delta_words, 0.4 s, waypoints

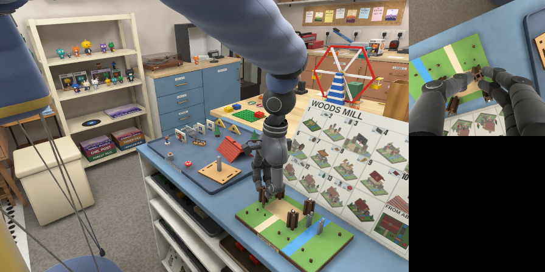R 148 458 597, -6 100 3, -19 -5 98, 9, tips 0 -17 176, 15 18 178, -15 13 177. Camera 544, -3 43 90, 100 7 0

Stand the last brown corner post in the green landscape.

R down 11 away 1 close 9t500505498i500492498m500500500
